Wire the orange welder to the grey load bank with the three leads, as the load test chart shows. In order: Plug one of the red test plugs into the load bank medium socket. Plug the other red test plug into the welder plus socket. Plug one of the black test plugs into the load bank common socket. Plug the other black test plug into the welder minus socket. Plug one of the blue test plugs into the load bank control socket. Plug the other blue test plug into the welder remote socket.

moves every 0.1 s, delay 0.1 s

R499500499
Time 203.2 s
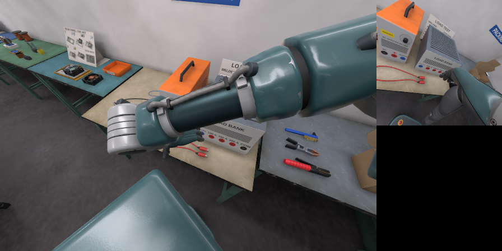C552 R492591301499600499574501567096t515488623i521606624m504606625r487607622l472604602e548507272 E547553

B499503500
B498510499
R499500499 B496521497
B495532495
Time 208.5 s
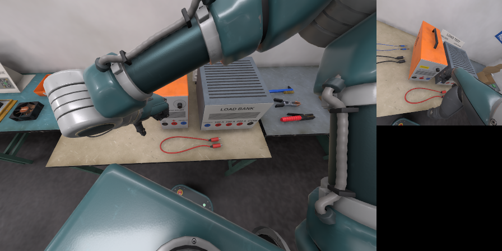C560 R472581304494600500545503589072t515503624i523588626m506591625r490540566l479539559e539503290 E524560

R526462531501510515500t500513500i500489500m500488500
R525466535500511515500t500511500i500488500m500488500
R522474541499511515500t500510500i500495500m500488500e540509493
R519482547499510515500t500508500i500494500m500495500e533513496
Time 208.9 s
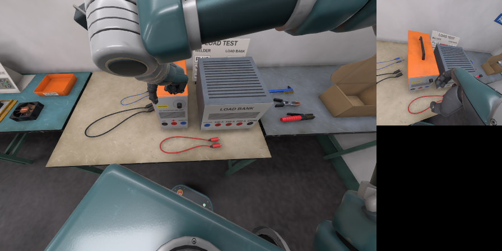C560 R481566318474596503556513582041t515518624i523573626m506575625r490540566l479539559e559503287 E524560

R517490551499509513500t500502500m500496500
R516497553499508512500i500499500m500499500
R516502553498508511500t500505499i500496499m500495499r500500499
R517505552498509512500t500502500i500499500m500499500r500500499
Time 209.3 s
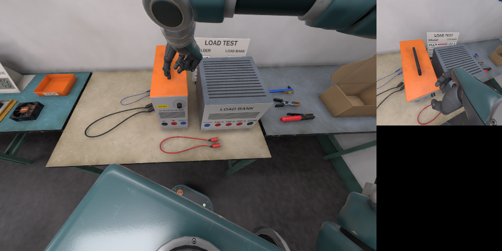C560 R488563339457590505562526574033t515522624i523570626m506570625r490540566l479539559e570510287 E524560

R520505551498509512500t500505499i500497499m500498499e509523507
R524506549497509512500t500499500i500501500m500502500r500500501e509522505
R529506546496509512500e509522504
R534508543496509512500
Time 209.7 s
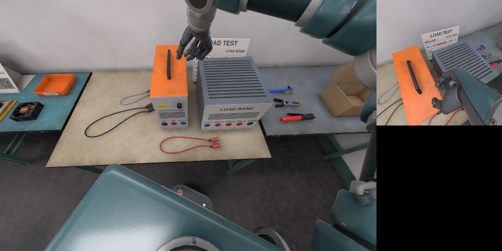C560 R496565360443582507565540565028t515526624i523568625m506569625r490540566l479539559e574519289 E524560

R537507540497508510500
R539507537497507508500i500501500
R539505537498505506500
R538504538e493512507
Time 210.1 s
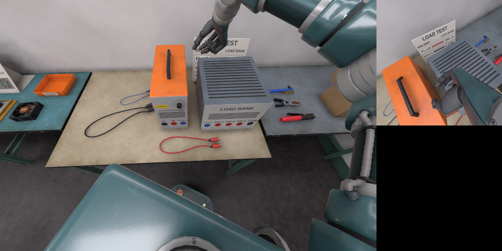C560 R511567376434574509565552555030t515524624i523569625m506570625r490540567l479539559e577528291 E524560

R534501537e485507510
R529499534
R523498529
R517497525
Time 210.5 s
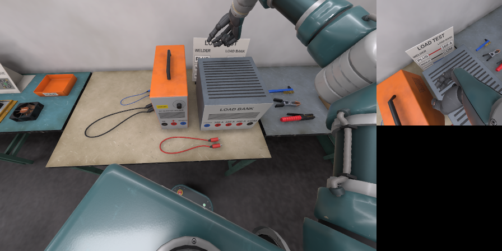C560 R525568391432573509565553555030t515524624i523570625m506570625r490540567l479539559e572532294 E524560

R510497517
R504498508
hold
hold
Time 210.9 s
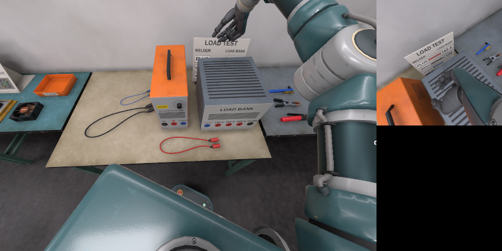C560 R530567398433573509565553555030t515524624i523570625m506570625r490540567l479539559e564533297 E524560

hold
hold
hold
R498499497
hold
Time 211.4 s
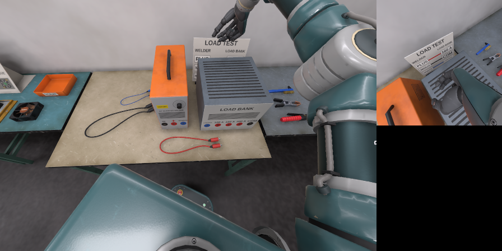C560 R530567398433573510565553555030t515524624i523570625m506570625r490540567l479539559e564533297 E524560

hold
hold
R499500497500499500500
R502500490499495498500
R507501481499490495500
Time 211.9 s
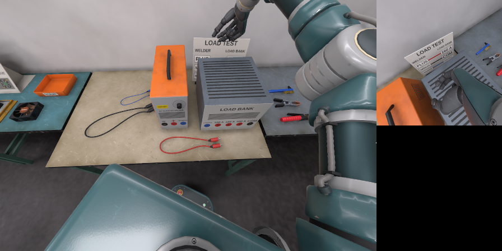C560 R530567397433573509565553555030t515524624i523570625m506570625r490540567l479539559e565533297 E524560

R512506471499485493500
R515514465499483492500
R517522459500483491500e541504480
R517525456501483490500
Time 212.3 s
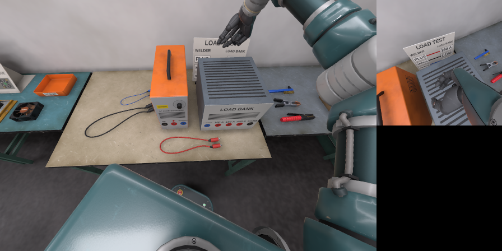C560 R534570387439579497559548565030t515524624i523570625m506570625r490540567l479539559e576534292 E524560

R516524452502484490500
R514523450502484490500
R511521449502484489500
R508519447503484488500
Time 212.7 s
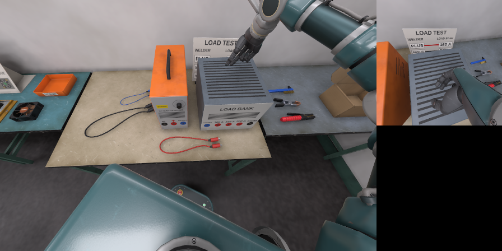C560 R542580368452587487548539578030t515524624i523570625m506570625r490540567l479539559e593535281 E524560

R505516446504485487500e528499468
R503514445505485487500e525495467
R501515446505485486500
R498519448505486486500
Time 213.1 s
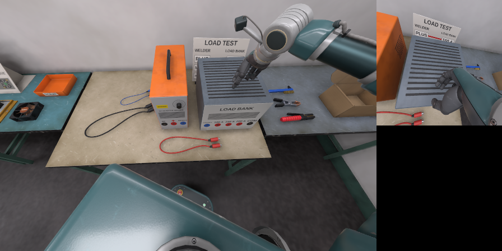C560 R545587347471594484536526589030t515524624i523570625m506570625r490540567l479539559e605535267 E524560

R495525454505487485500
R492532459505487485500
R490540464505487484500
R488547468505488484500e498516508
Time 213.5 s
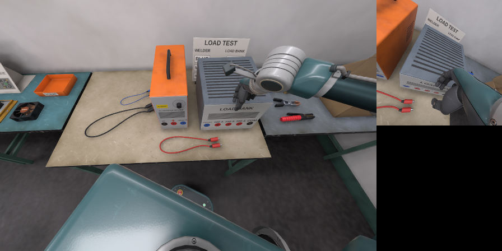C560 R545597328493599489522513597030t515524624i523570625m506570625r490540567l479539559e610537260 E524560

R486551473505489485500e493521516
R486553477505490485500e488528522
R486554481506491485500r500500499e484532527
R485554483506491484500
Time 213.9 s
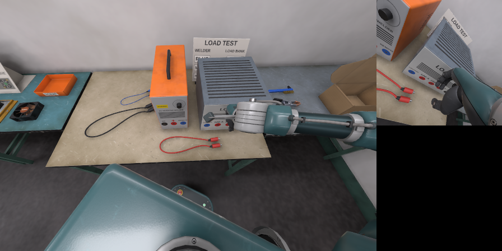C560 R542617317516599496508502600030t515524624i523570625m506570625r490540567l479539559e608545266 E524560

R486551485506490483500
R487546486506490482500e471536528
R489541488506491482500e469532526
R491536490506492483500e467529523
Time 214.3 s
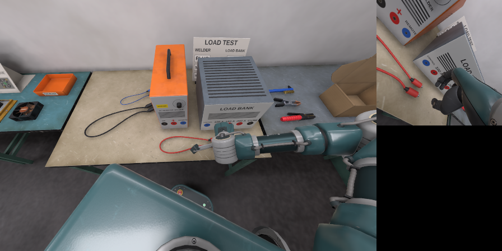C560 R537639310540591510493493599030t515524624i523570625m506570625r490540566l479539559e594563280 E524560

R493532493504494487500e474528514
R495527495503496491500e486528503
R497518497e496522496
R499509498e502513494
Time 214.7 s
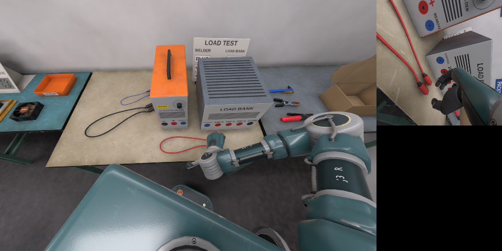C560 R536650308552583518484489598030t515524624i523570625m506570625r490540566l479539559e588572284 E524560

Re503506495
hold
hold
hold
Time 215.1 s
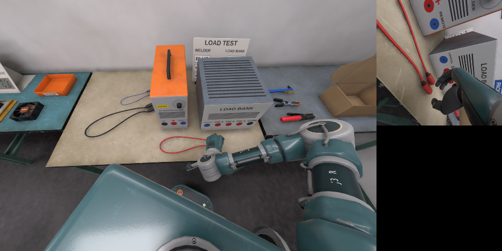C560 R536652308553583518484489598030t515524624i523570625m506570625r490540566l479539559e588575282 E524560

hold
hold
R499499500
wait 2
R499500500
R499500500500500499500
hold
R498502501
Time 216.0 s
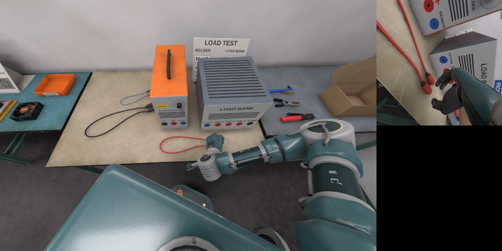C560 R536652309554582518483489598030t515524624i523570625m506570625r490540566l479539559e588575282 E524560

R498503502
R497504504
R497504504
R497504504
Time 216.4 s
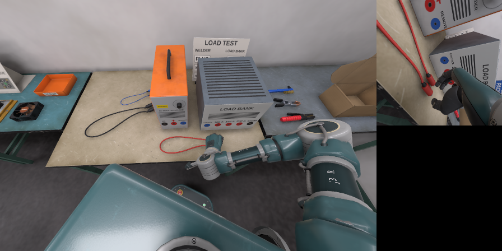C560 R535653310554582518483489598030t515524624i523570625m506570625r490540566l479539559e587576282 E524560

R498504503
R498504504
R498504504
R497504504e501505497
